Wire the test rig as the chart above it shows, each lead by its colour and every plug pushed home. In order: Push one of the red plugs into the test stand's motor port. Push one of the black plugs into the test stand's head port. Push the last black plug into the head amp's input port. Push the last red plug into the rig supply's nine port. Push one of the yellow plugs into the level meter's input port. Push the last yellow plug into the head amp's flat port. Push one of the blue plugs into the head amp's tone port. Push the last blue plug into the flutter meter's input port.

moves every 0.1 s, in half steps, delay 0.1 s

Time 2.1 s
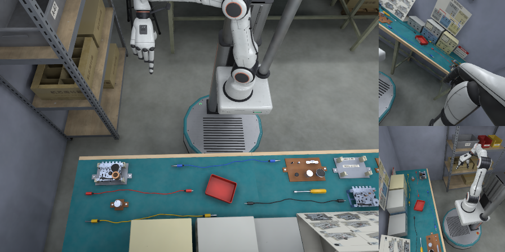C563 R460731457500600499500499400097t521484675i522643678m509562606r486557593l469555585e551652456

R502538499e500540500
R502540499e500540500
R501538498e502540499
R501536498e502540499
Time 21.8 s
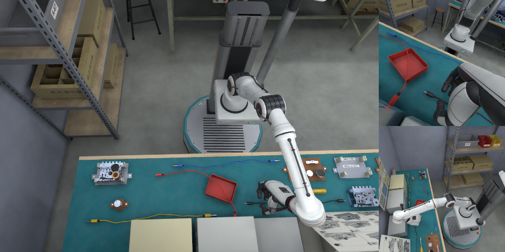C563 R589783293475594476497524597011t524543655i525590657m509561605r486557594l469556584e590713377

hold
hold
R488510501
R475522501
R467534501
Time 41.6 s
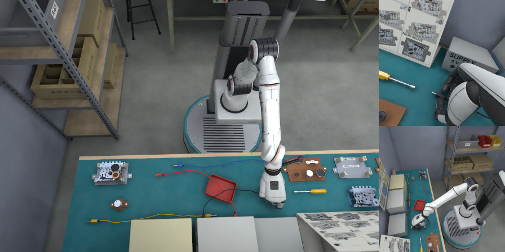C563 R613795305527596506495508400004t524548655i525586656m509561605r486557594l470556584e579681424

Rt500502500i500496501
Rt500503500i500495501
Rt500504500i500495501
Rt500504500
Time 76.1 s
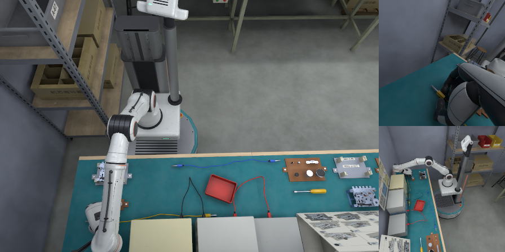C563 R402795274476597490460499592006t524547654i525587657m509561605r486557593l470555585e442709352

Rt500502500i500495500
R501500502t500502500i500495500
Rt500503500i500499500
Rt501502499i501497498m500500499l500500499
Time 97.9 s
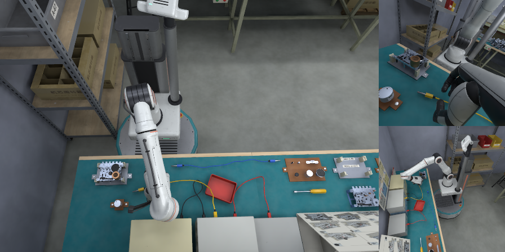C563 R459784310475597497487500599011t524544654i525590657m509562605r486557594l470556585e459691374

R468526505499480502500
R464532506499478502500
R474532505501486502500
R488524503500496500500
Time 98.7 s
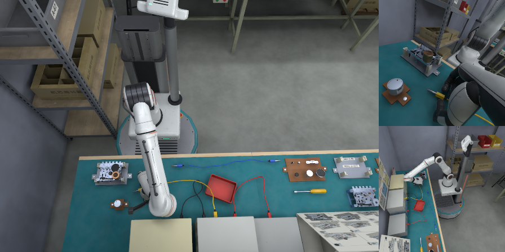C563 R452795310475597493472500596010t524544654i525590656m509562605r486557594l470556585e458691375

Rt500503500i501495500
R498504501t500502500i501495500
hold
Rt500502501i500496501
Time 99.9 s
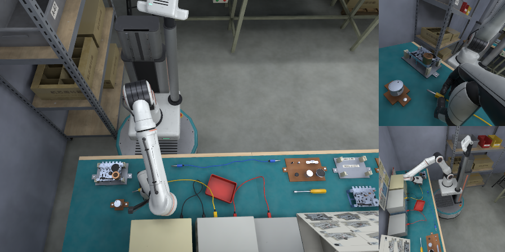C563 R452790310476597491469501595000t525551654i526579656m509562602r486557591l470556582e458689377

R517474495496468493500t501505498i501495498m500500496r500501496l501501497
R521482494496466493500t500506498i501494498m500500496l500501497
R523484492496464493500t500507497i501493497m500501497r499501497
R523488492495464491500l500500498
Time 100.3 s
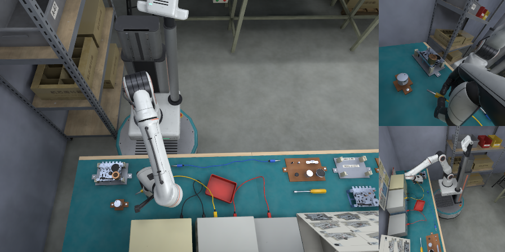C563 R457785308484597484449506586000t525551654i526579656m509562597r486558587l470557578e458686385

R523492492495464491500t501509497i502492496
R521494492496466493500t501509496i502491495
R521494492496466493500t501510496
R523496492496464493500i502490494
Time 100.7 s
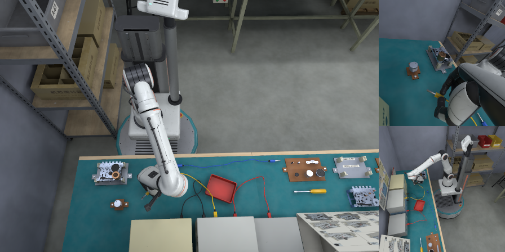C563 R463783305495598478428512568000t525551655i527578657m509563596r486559585l469557577e458683391

R525498491494464493500t501511495i502489494m500500499
R525500491495464495500
R524500489495466495500
R524504489496466495500t501512494i502488493m500500499r500501498l501501499
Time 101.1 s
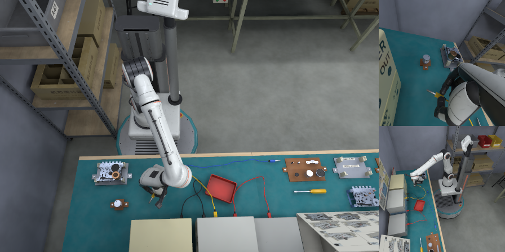C563 R469783303506597475412517545000t525552655i527578657m509563595r486559585l469557577e457681397

R522506490496464495500
R521506492495464495500t501513493i502487492m500500498
R521508492493464496500
R519508493493466496500t501514493i501486492r500501498l500500499
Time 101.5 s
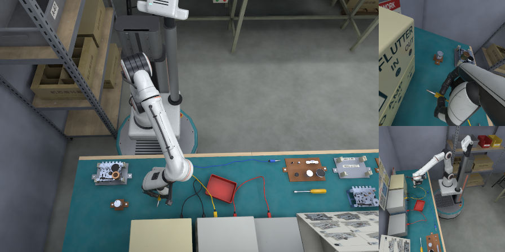C563 R475785300516596476404521519000t525552655i528578657m509563594r486559584l470558576e455680401

R517508493495472495500t501515493i501485491m500500499
R511506495497480497500
R505504496498488499500t502516492i503484491m500501498l500501499
R502502499498494499500r500501498
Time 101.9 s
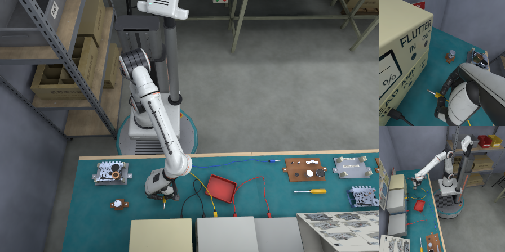C563 R479787299524594477403524497000t525552655i526578657m509563592r486560582l469558575e454679405

Rt502512494i503488493m500501497r499501497l500501498
Rt501508496i502491495l500501498
hold
hold
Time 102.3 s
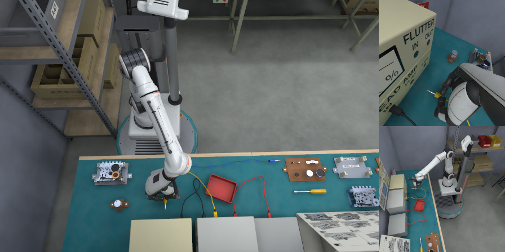C563 R480787298525594477403524494000t525552655i527578657m509564589r485561580l468559573e454679405

R498498501
hold
hold
R497498490
R498498478
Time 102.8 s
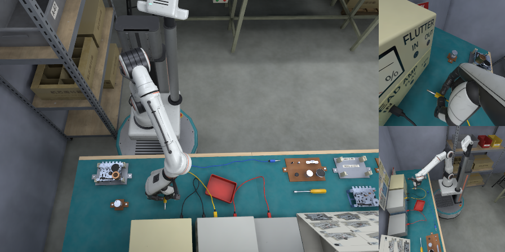C563 R479787298525594477403524495000t525552655i526578657m509564589r485561579l468560572e454679405

R500500463
R501500452500502500500
R500500456498502501500
R498500469t501510495i502489494
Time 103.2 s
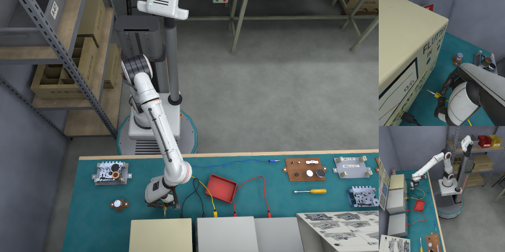C563 R480787289525594477403524496000t525552655i526578657m509564589r485561579l468560572e456681399

R499498480t501512495i502488493
R498496486t501508496i502491495
R500498492
R499498496i502491495
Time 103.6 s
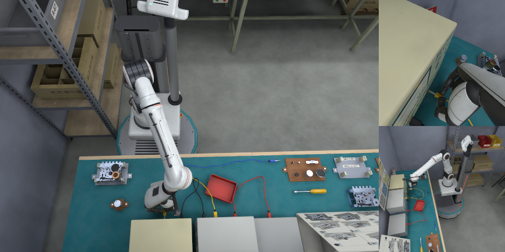C563 R480787285524594477403524495000t525552655i527578657m509564589r485561579l468560572e457682395

R499498498
hold
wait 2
R498498499
R498498492
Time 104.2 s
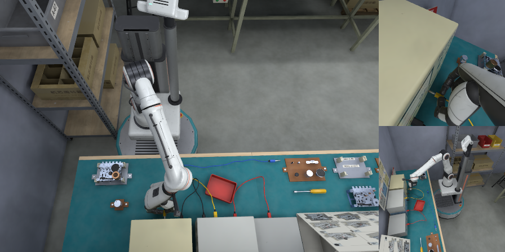C563 R480787284524594476403524495000t525552655i527578657m509564589r485561579l468560572e458682394

R498498486
R500498484
R499496482t501509496i501490494
R499498480t502511495i502488493
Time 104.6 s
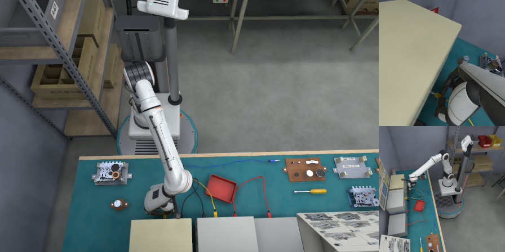C563 R480787281524594476403524495000t524552655i527578657m509564589r485561579l468560572e458683392

R498496478t503513494i503487492
R499496475t504515493i503485491
R499498475t505517492i503483490
R498496478t505518491i503482489
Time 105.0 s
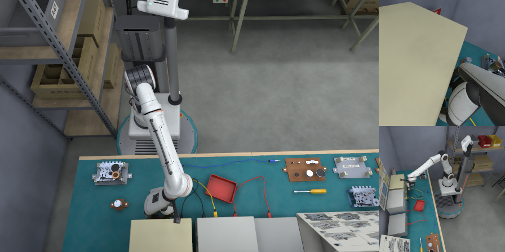C563 R480787278524594477403524496000t523552655i527578657m509564589r485561579l468560572e459684389

R499496482
R498496486
hold
hold
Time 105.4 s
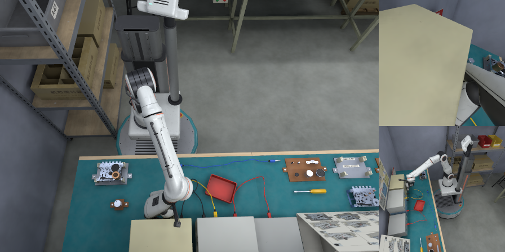C563 R480787275524594476403524496000t523552655i526578657m509564589r485561579l468560572e460685387

R498496494t504514494i503486492
R498496499t501505498i501495497
R497494505t500499500i500501500
R497490513t500498500
R497478534t500498500i500502500
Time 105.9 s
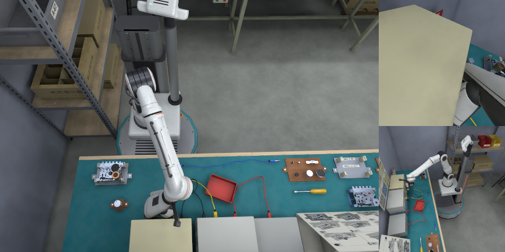C563 R480787275524594476403524495000t523551655i526579657m509564589r485561579l468560572e460685387

R496466553t500497500i500502500
R496456568t500495500i499507500m500499503r500499502l500499502
R497458573t501493500i499509500m500499508r500498506l500498503
R498468559t501496500i499507499m500499508r500498505l501497508
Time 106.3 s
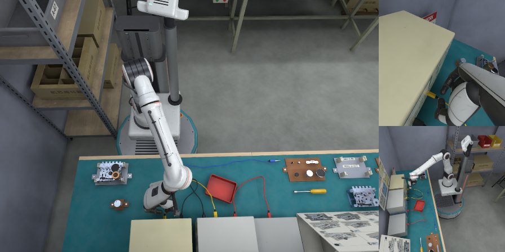C563 R480781285525594476403524495004t523548655i526582657m509564589r485561580l468560572e456681398

R496480538t501498500m500500509r500498509l501499504
R498492517m500500508r500500506l502498507
Rm500500503r500500505l502498504
Rm499500503r500500503l501498504
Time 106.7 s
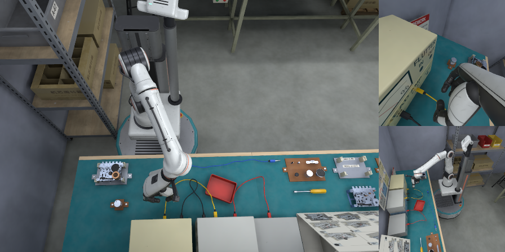C563 R479776294525594475403524495011t524543655i525589656m509563601r485558589l469557579e453679406

Rm499500502r500500503l501500503
R499498502r500499502
R500496515502508499500m500500502r500499502
R502496529503516497500
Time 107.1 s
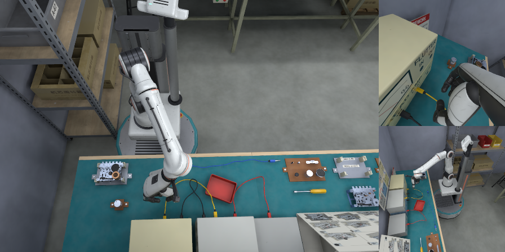C563 R479776294524594476403524495011t524543655i525590656m509562604r486558593l470555584e453679406

R504492545505524496500
R505492557508530498500m500500501
R509490562510534497500
R509492562510534499500
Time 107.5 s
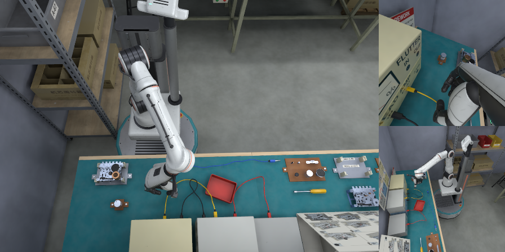C563 R480775303522594475404526513011t524543655i525590656m509562605r486557594l470556585e453679408

R508490560509534502500
R508492558509536502500
R509492554511536501500
R509494549511534503500
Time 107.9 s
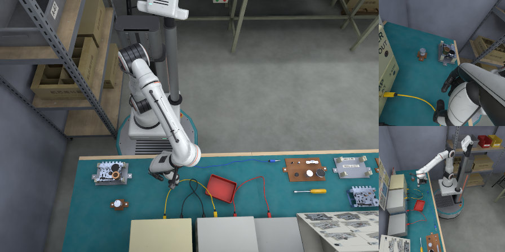C563 R482773317515596475411524540011t524543655i525590656m509562605r486557594l470556585e452678410

R510494545512534505500
R511494540510534506500
R512494542510534506500
R517496545510532508500
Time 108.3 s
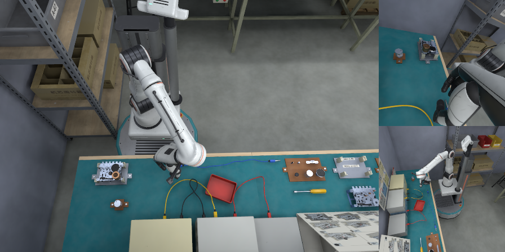C563 R484771327505598479424518563011t524543655i525590656m509562605r486557594l470556585e454679408

R532496547508532508500
R548498545509532510500
R557512532510534512500
R556528514510534512500
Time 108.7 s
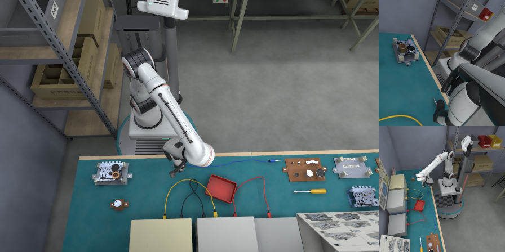C563 R490770337494599485441509580011t524543655i525590656m509562605r486557594l470556585e458680404

R545536504510532512500
R533536506510530512500
R526538505510528512500
R522538504507526511500
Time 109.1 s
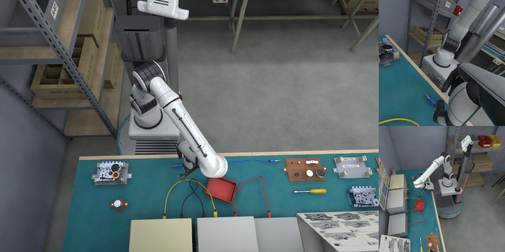C563 R500777340480598494462498593011t524543655i525590656m509562605r486557594l470556585e468685392

R516530504504518507500
R507518502503510503500
R502508501
R500502500499502498500
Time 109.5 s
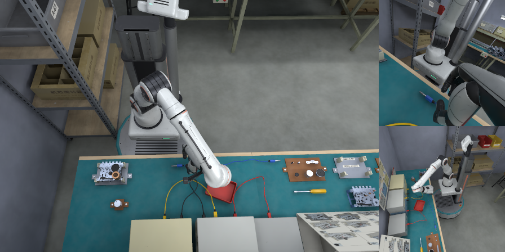C563 R503783341473596502476491597011t524543655i525590656m509562605r486557594l470556585e474689385

hold
hold
hold
R482514497
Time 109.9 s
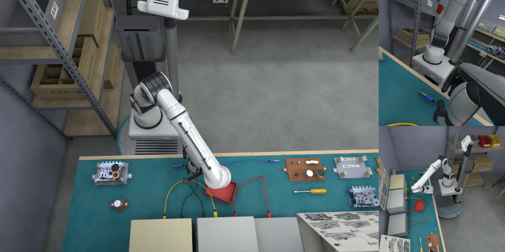C563 R504784341473596502477491597011t524543655i525590656m509562605r486557594l470556585e474689385

R467530494500498500500
R465540493
R474542495
R485530498
